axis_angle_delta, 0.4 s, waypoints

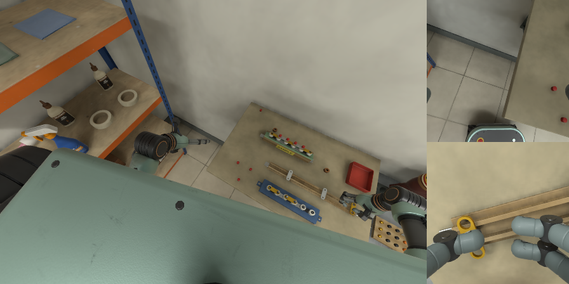R 358 -554 906, 0 0 -100, 48 88 0, 22, tips 0 -20 130, 12 20 131, -12 19 131. L 393 203 1095, 60 -17 -78, -2 -98 20, 126, tips 0 75 145, 12 -74 147, -12 -74 147. Base. Camera 112 17 1687, 44 13 -89, 29 -96 0

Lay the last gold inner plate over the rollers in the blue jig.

right position: 0.7 -4.1 -1.0; rotation: -0.01 0.00 1.00 12.9; gripper: 2.2; thumb: 0.0 0.1 0.0; index: 0.0 0.0 0.0; middle: 0.0 0.0 0.0
left position: 0.0 0.0 0.0
base: 0.0 0.0 0.0
